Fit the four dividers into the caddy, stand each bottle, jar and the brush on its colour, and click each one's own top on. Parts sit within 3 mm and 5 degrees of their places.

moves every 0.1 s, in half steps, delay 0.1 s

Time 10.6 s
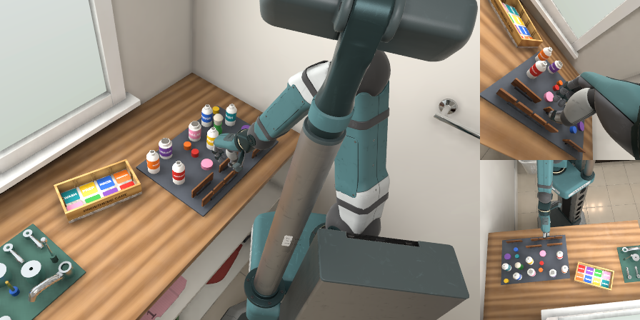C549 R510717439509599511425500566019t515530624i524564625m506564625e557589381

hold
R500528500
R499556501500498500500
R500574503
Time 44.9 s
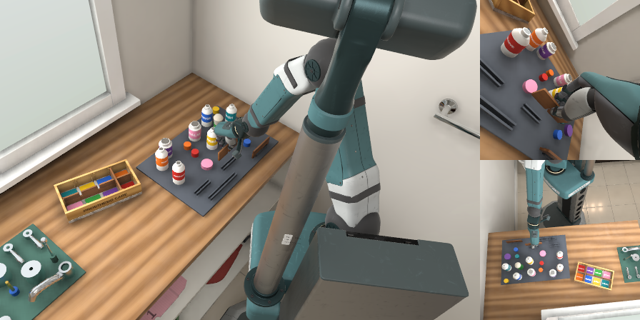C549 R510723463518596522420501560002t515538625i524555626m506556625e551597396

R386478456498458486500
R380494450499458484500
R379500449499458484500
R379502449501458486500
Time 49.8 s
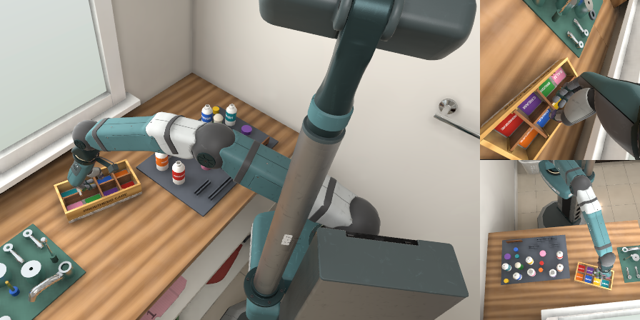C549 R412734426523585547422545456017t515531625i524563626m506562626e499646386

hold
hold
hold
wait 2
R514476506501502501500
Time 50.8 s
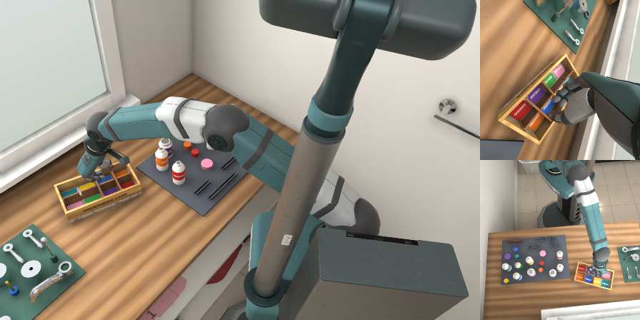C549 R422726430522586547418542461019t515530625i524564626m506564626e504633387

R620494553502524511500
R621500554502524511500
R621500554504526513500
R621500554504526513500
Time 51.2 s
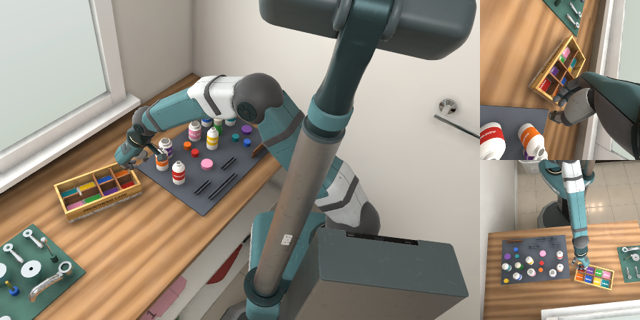C549 R446725440522586545409535477020t514529625i524564626m506564626e518615390

R621500554505528512500
R621500554504528510500
R622500555505530512500
R622500555507530510500
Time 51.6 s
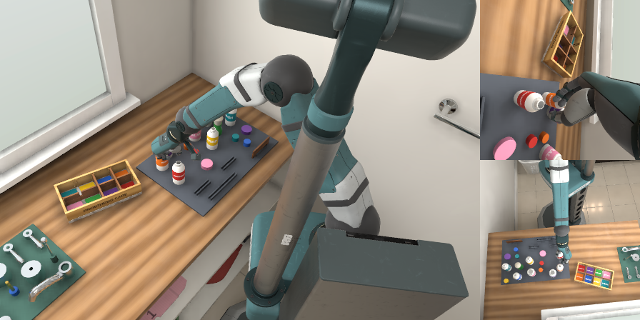C549 R471725450523587544404527497020t514529625i524564626m506564626e530606393

R622500555507530510500
R621500557507532510500
R621500557508532512500
R622500555510532510500
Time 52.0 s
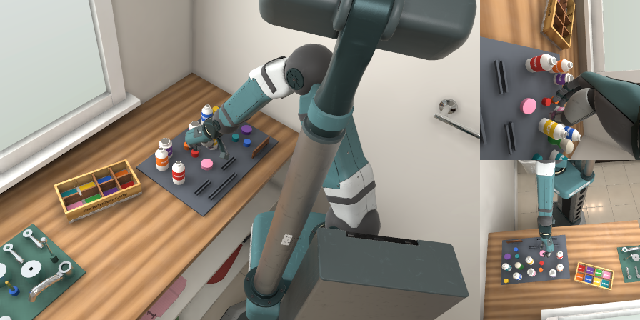C549 R495725461525587543404518520020t514529625i524564626m506564626e542601396

R624500557510534510500
R624500557508534509500
R622502555508534509500
R621508554511532509500
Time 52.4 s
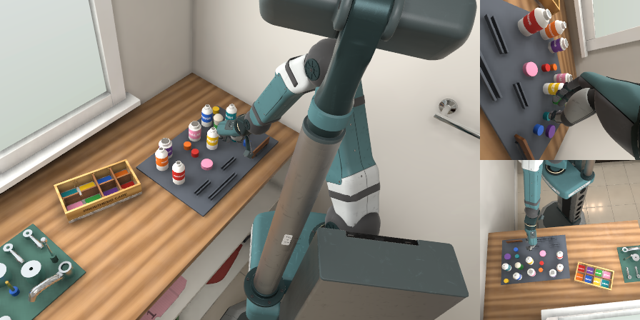C549 R519725472528586542410509543020t514529625i524564626m506564626e551599400

R614518550510530507500
R593532542508526506500
R568542532507518505500
R539540518504510502500
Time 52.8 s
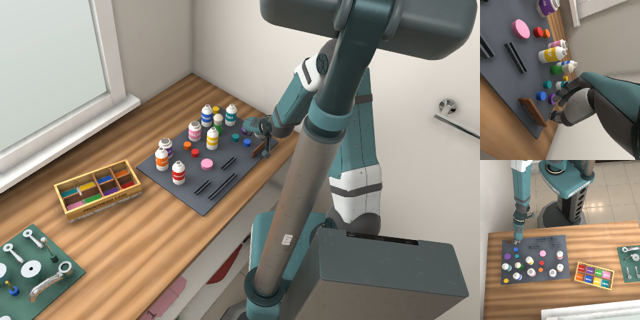C549 R539729480532586541420501560020t514529625i524564626m506564626e559601407

R518530508
R507516502
R501508501
hold
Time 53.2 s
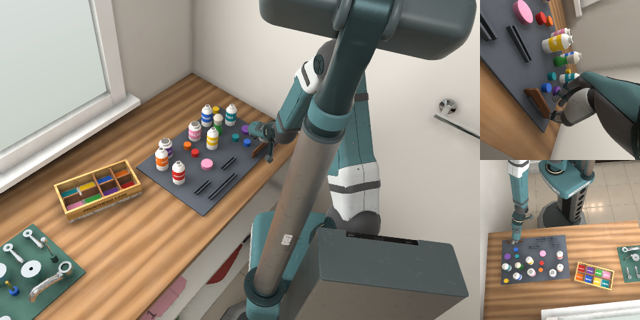C549 R543735482533585541422500563020t514529625i524564626m506564626e559606413

hold
hold
R501514501
R500530503t501506500i500493500m500494500
R500538503
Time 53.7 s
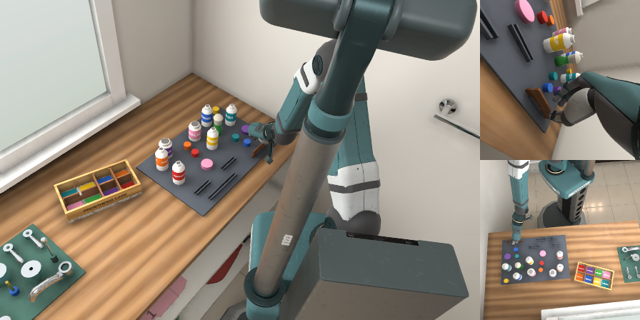C549 R543738482533585541422500563018t515530625i524563626m506563626e559609415

R499534501t500506500i500493500m500494500
R500520500t500506499i500493499m500494499
Rt500505500i500493500m500494500
Rt500505500m500494500
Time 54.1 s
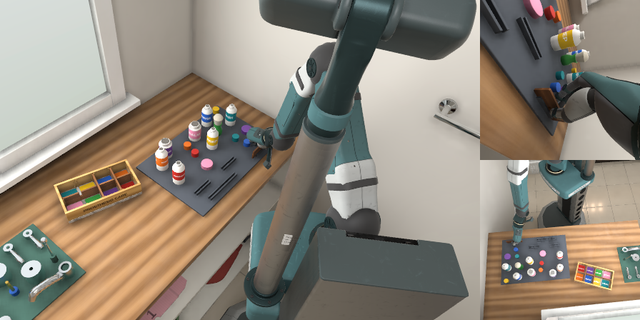C549 R543742483533585541422500563004t515537624i524555626m506556625e558612418

Rt500501500i499498499m500499500
Rt500502499i499497498m500500499
Ri499498498
Ri500499499m500500499
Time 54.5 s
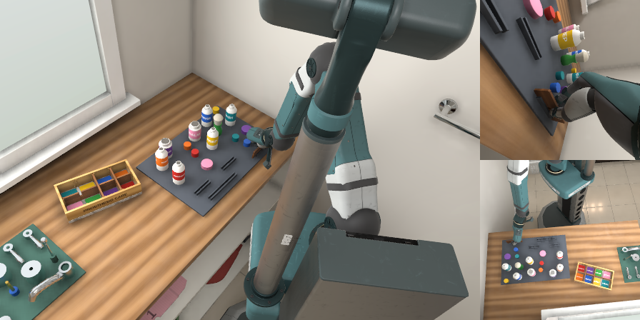C549 R543742483533585541422500563002t515536625i524552626m506554625e558612418

Ri500500499
hold
hold
R501486499
R501468499
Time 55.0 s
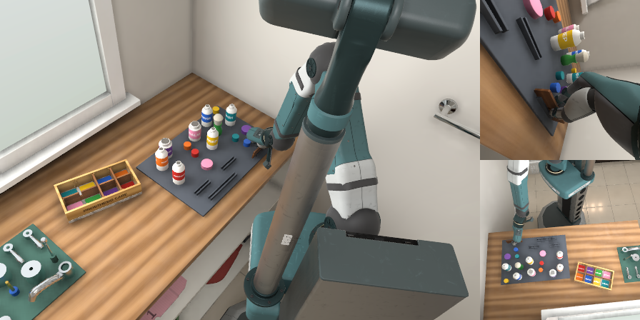C549 R543742482533585541422500563003t515535625i524552626m506554625e558612418

R500444500
R496428498
R478410491499494499500
R456402479499488499500
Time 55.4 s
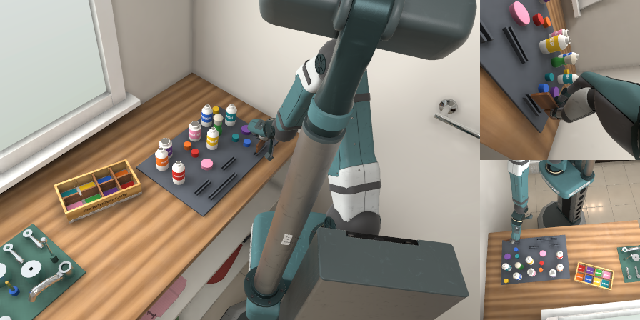C549 R542730482533585541422500562002t514535625i523550626m506555625e560605411

R426420465499478496500i501503500m500498500
R401454452496470493500
R384482449496466493500
R379494446496466493500
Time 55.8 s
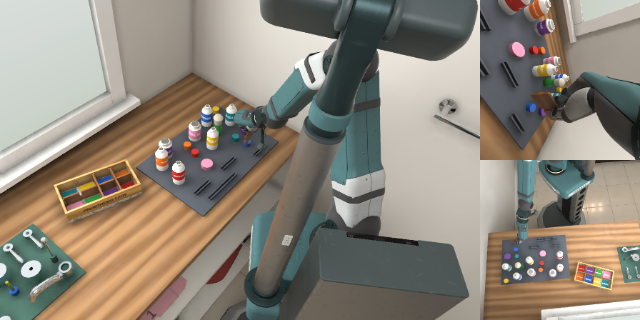C549 R526716475529585545412504548002t514535625i524551626m507554625e559595397

R379500443496466493500
R378502442496466493500
R376504443497466494500t502504499i500502500m500499499
R375504442497466494500
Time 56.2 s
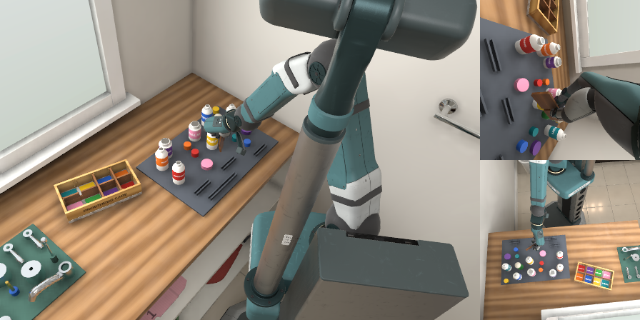C549 R502716464522584549404510526002t514535625i524551626m507554625e551595393

R376502440497468494500
R376500440497468494500
R376500440499468493500
R376502440499470493500
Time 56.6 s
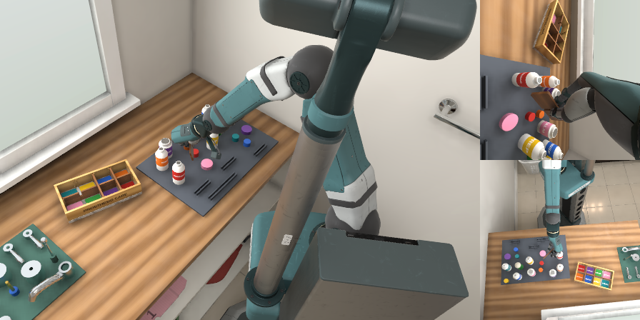C549 R477716453515584552401515503002t515535625i523551626m507554625e541598390

R376502440499470493500
R376502440499472493500
R378500439500474494500
R378500439500474494500
